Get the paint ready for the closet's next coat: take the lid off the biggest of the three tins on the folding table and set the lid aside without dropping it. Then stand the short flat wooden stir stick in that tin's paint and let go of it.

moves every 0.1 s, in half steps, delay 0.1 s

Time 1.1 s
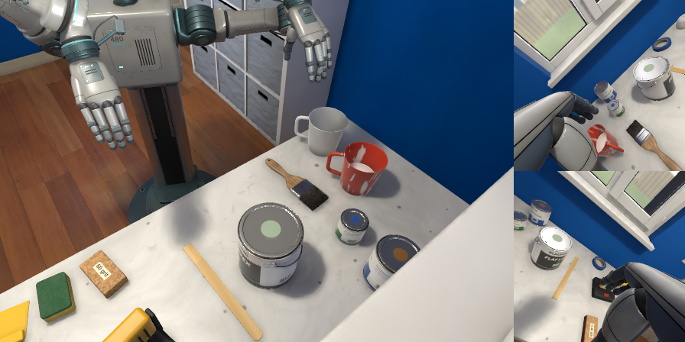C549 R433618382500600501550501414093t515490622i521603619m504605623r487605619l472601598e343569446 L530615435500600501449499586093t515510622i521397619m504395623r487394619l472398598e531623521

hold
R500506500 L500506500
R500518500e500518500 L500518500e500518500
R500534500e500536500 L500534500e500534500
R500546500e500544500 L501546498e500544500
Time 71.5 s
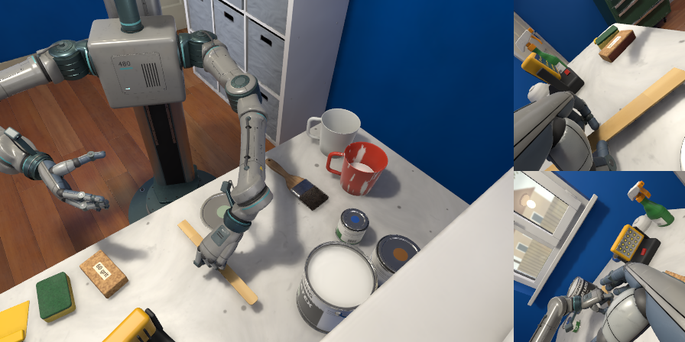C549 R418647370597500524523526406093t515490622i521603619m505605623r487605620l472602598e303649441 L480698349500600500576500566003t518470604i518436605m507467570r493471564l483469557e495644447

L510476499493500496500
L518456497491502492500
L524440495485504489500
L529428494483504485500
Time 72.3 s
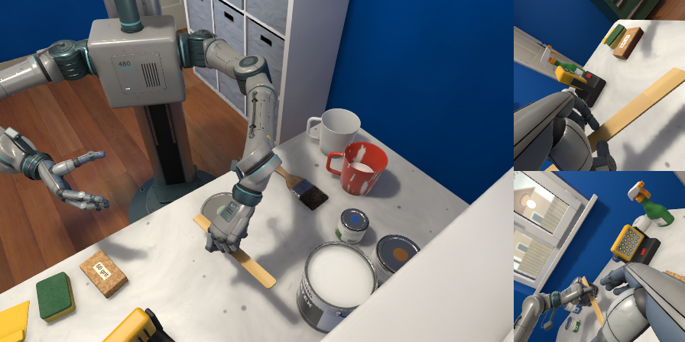C549 R418647370597500524523526406093t515490622i521603619m505605623r487605620l472602598e303649441 L493674345519596479577498563003t518470604i518436605m507467570r493471564l483469557e502631453

L555424488480500474500
L555428488480498474500
L556428487480496474500t498497498i501507497
L555428488480496474500
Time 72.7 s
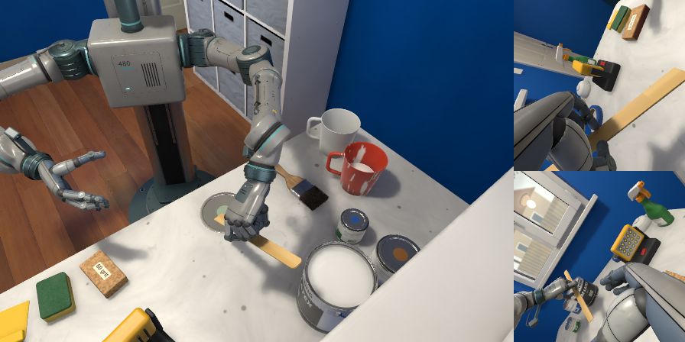C549 R418647370597500524523526406093t515490622i521603619m505605623r487605620l472602598e303649441 L506657342537586465576493565003t518470604i518436605m507467570r493471564l483469557e503625456

L555430488478496473500
L555430488477496472500
L554432490477494472500
L555434488476494470500
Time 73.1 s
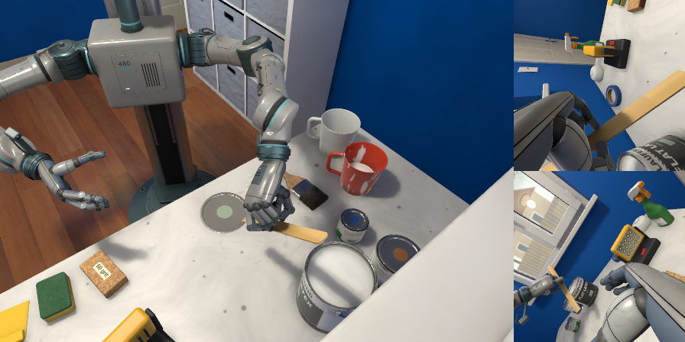C549 R418647370597500524523526406093t515490622i521603619m505605623r487605620l472602598e303649441 L519642339554571454572490569003t517470604i518436605m507467570r493471564l483469557e504620459

L554436487476494470500
L555444486477492472500e503496506
L557452482477492472500
L558466480476492474500
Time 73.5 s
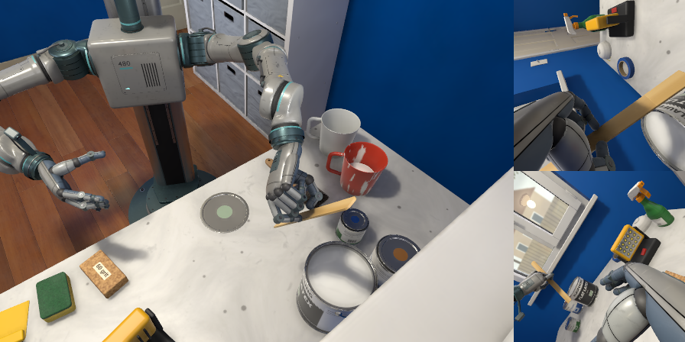C549 R418647370597500524523526406093t515490622i521603619m505605623r487605620l472602598e303649441 L531629335569549447566488574003t517470604i518436605m507467570r493471564l483469557e504618460

L554476478476492474500
L554484478478494478500
L544494480484496484500
L532500484488498488500
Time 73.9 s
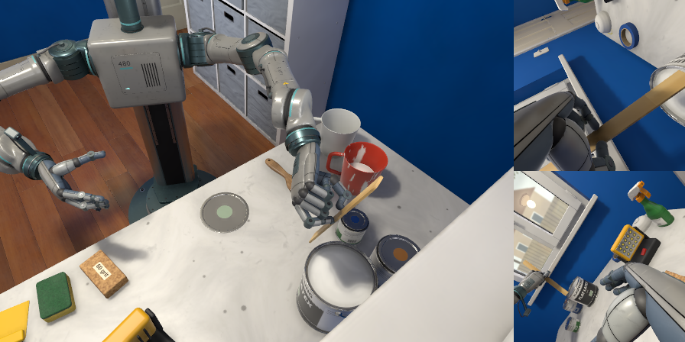C549 R418647370597500524523526406093t515490622i521603619m505605623r487605620l472602598e303649441 L543624331578529444561490579003t517470604i518436605m507467570r493471564l483469557e503621458

L522502490492500493500
L510500494
L504500498498500499500
hold
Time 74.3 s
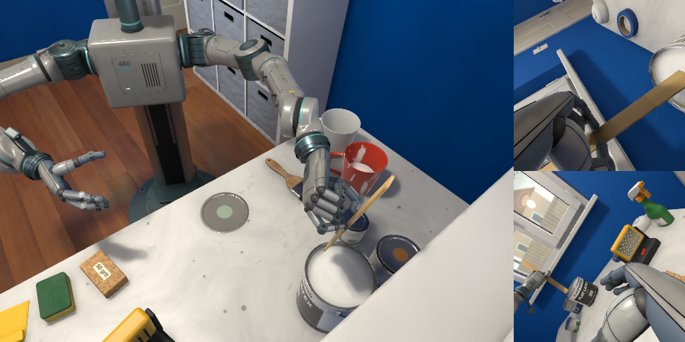C549 R418647370597500524523526406093t515490622i521603619m505605623r487605620l472602598e303649441 L546625329578525443561491579003t517470604i518436605m507467570r493471564l483469557e502623456

hold
L500506500
L501516498501504503500
L500528496499506506500
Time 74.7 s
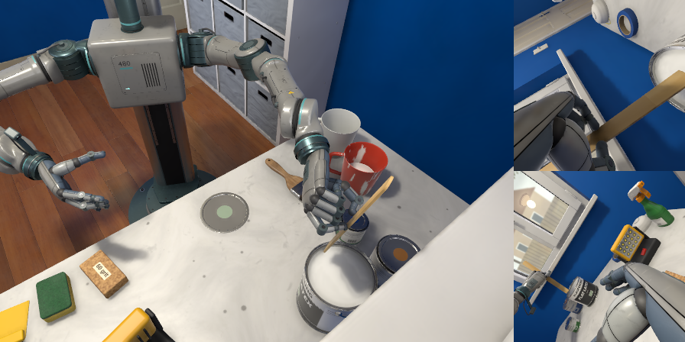C549 R418647370597500524523526406093t515490622i521603619m505605623r487605620l472602598e303649441 L546626329578525442561491578003t517470604i518436605m507467570r493471564l483469557e503624456

L500536496498508508500
L502544497500506507500
L502546497
L499548497502498504500
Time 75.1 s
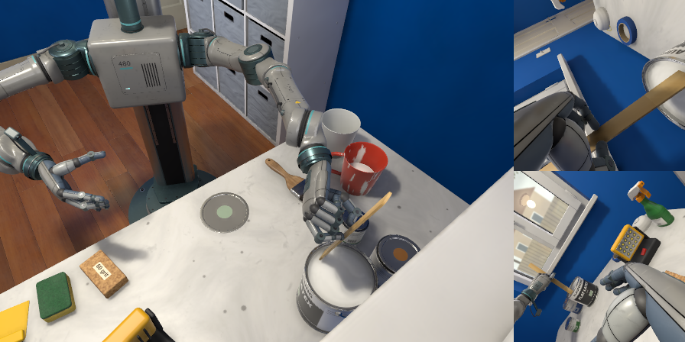C549 R418647370597500524523526406093t515490622i521603619m505605623r487605620l472602598e303649441 L546635328574528439565494576003t517470604i518436605m507467570r493471564l483469557e505627457

L500548500502496504500
L502548501502496504500
L503548499503496502500
L501546498503496502500e502516497
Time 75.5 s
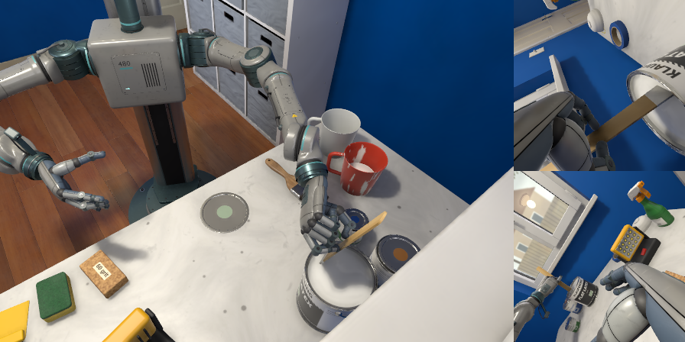C549 R418647370597500524523526406093t515490622i521603619m505605623r487605620l472602598e303649441 L546645328575531442562494578003t517470604i518436605m507467570r493471564l483469557e506629457

L500542500503496502500
L502536501503498502500t500497498
L501534498503498502500
L501532498503500502500
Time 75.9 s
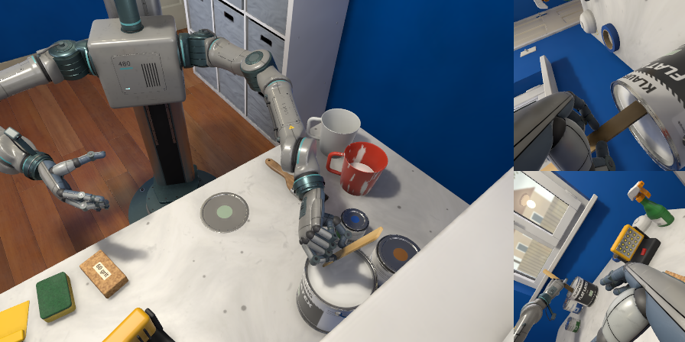C549 R418647370597500524523526406093t515490622i521603619m505605623r487605620l472602598e303649441 L546654328576534445561493579003t517470604i518436605m507467570r493471564l483469557e506632456

L501532498503500502500
L503530499
L500528500502500501500
L500520500
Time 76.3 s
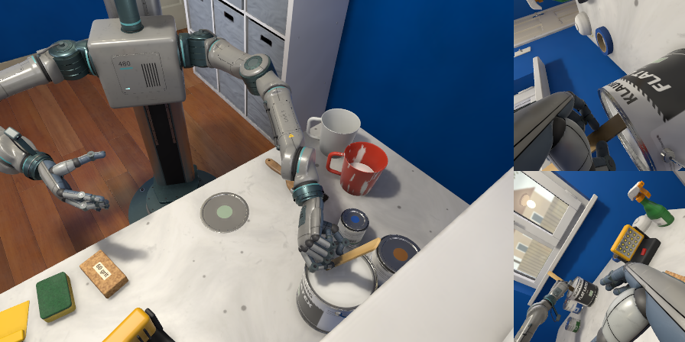C549 R418647370597500524523526406093t515490622i521603619m505605623r487605620l472602598e303649441 L547660328576536445561492579003t517470604i518436605m507467570r493471564l483469557e506634455

L499514497502500501500
hold
hold
hold
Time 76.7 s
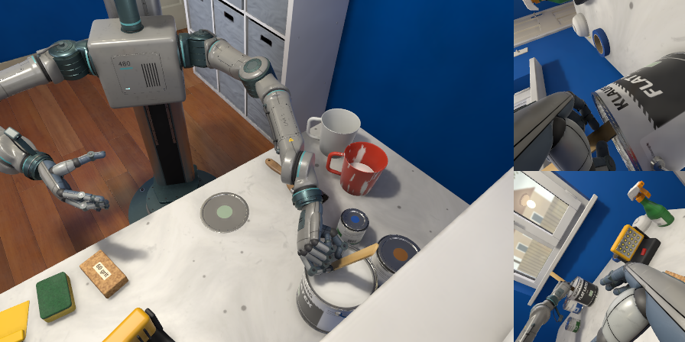C549 R418647370597500524523526406093t515490622i521603619m505605623r487605620l472602598e303649441 L547662327575537446561492579003t517470604i518436605m507467570r493471564l483469557e505635455

Lt500498499i501505498
Lt500499499i500502499r500500499l500500501
Lt500501500i500499500r500500501l500500501
Lt500503500i500497501r499500500l501500500
Lt499506501i499494500r500500499l501500500
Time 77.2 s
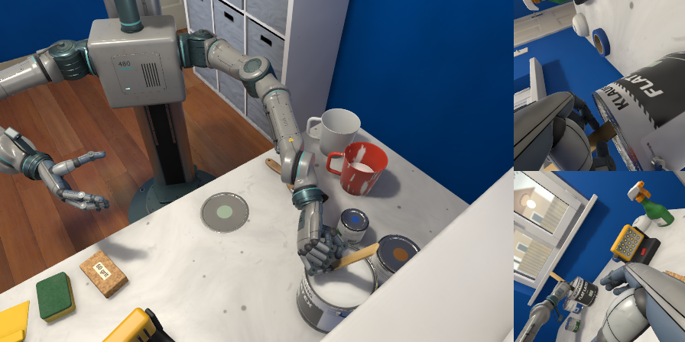C549 R418647370597500524523526406093t515490622i521603619m505605623r487605620l472602598e303649441 L547662327575537446561492579005t518471604i518435605m507467570r493471565l483469557e505635455

Lt498516504i498484503m500499508r500500504l500501504
Lt497515505i497484505m500498509r500501506l499500509
Lt498510503m500498509r499498509l499500507
Lm499497508r499498506
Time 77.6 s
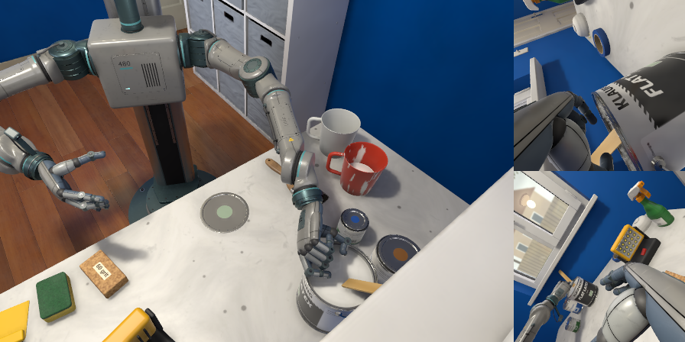C549 R418647370597500524523526406093t515490622i521603619m505605623r487605620l472602598e303649441 L547662327575537446561492579029t515487609i515418610m507466578r492471571l482470563e505635455

Lm499498507r499499504l500498506
Lm500499506r499499504l500498506
Ll500499502
Lr500499502l500499502
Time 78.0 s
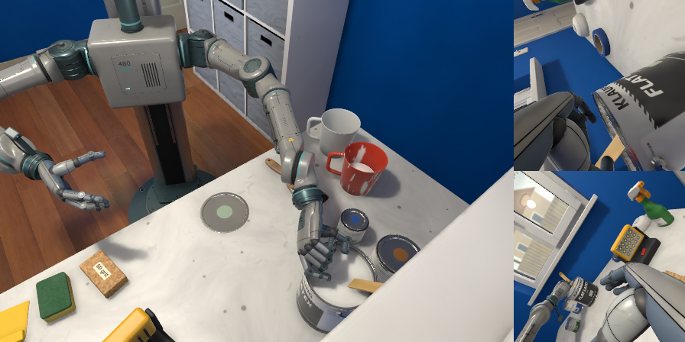C549 R418647370597500524523526406093t515490622i521603619m505605623r487605620l472602598e303649441 L547662327575537446561492579031t515487609i515417610m506464586r491469577l482468568e505635455

Ll500500502
hold
L499500502m500499500
hold
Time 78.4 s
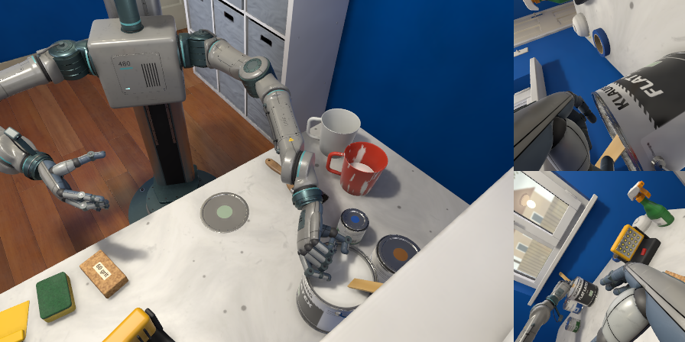C549 R418647370597500524523526406093t515490622i521603619m505605623r487605620l472602598e303649441 L546662327575537446561492579031t515487609i515417610m507464587r491469578l482468570e505635455

L496496502
L490494506
L485488510
L479484516
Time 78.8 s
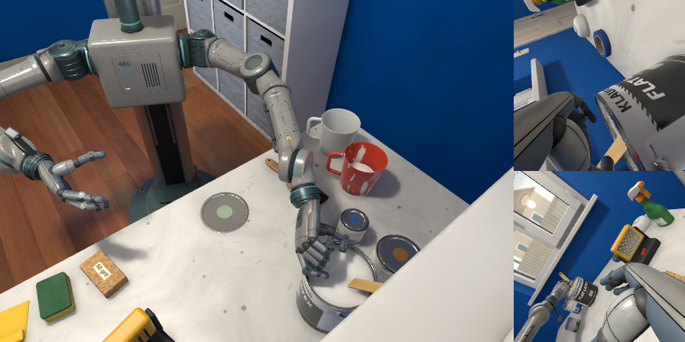C549 R418647370597500524523526406093t515490622i521603619m505605623r487605620l472602598e303649441 L545661329576537446561492579032t515487609i515417610m507463587r491469578l482468570e507632457

L469478521
L461472528e518454536
L452468534
L446464540
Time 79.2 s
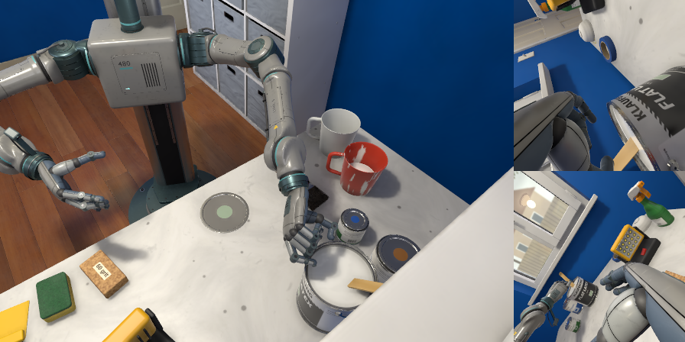C549 R418647370597500524523526406093t515490622i521603619m505605623r487605620l472602598e303649441 L537655335576537446561492579032t515487609i515417610m507463587r491469578l482468570e510622464

L444462541
L444460541
L449464535
L457470530
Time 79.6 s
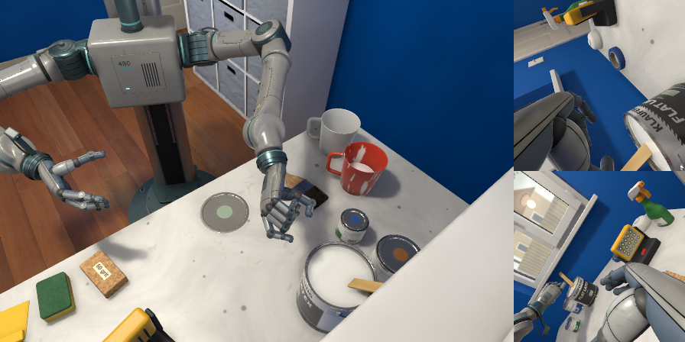C549 R418647370597500524523526406093t515490622i521603619m505605623r487605620l472602598e303649441 L525647343576536446561492579032t515487609i515417610m507463587r491469578l482468570e514616473

L469480521
L480488514
L491496507
hold
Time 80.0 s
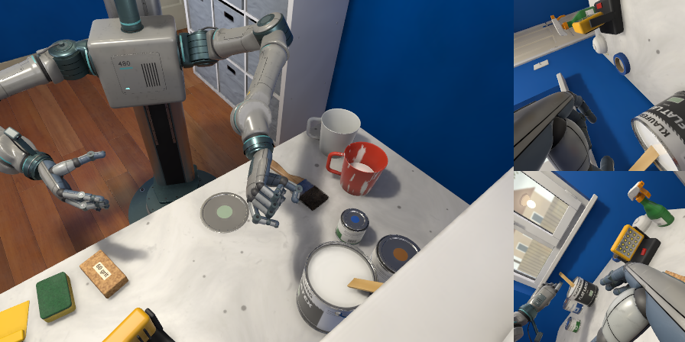C549 R418647370597500524523526406093t515490622i521603619m505605623r487605620l472602598e303649441 L520644347576537446561492579032t515487609i515417610m507463587r491469578l482468570e515614475

hold
hold
hold
hold
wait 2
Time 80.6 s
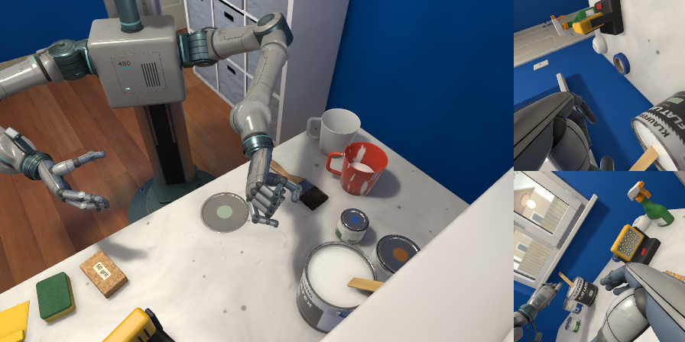C549 R418647370597500524523526406093t515490622i521603619m505605623r487605620l472602598e303649441 L520644347576537446561492579032t515487609i515417610m507463587r491469578l482468570e515614475

hold
hold
hold
hold
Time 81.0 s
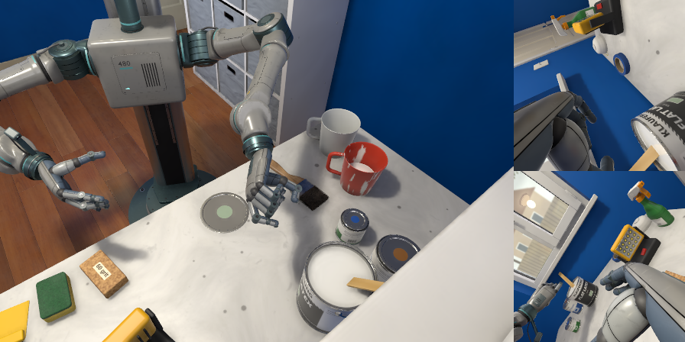C549 R418647370597500524523526406093t515490622i521603619m505605623r487605620l472602598e303649441 L520644347576537446561492579032t515487609i515417610m507463587r491469578l482468570e515614475

hold
hold
hold
hold
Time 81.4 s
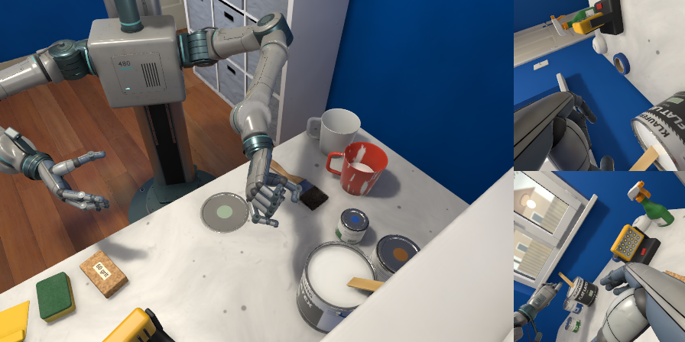C549 R418647370597500524523526406093t515490622i521603619m505605623r487605620l472602598e303649441 L520644347576537446561492579032t515487609i515417610m507463587r491469578l482468570e515614475

hold
hold
hold
hold
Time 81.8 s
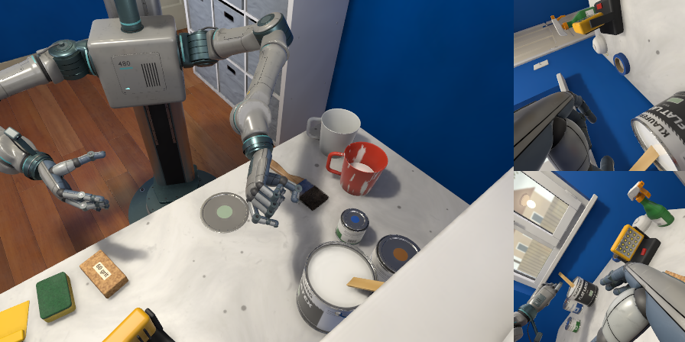C549 R418647370597500524523526406093t515490622i521603619m505605623r487605620l472602598e303649441 L520644347576537446561492579032t515487609i515417610m507463587r491469578l482468570e515614475

done
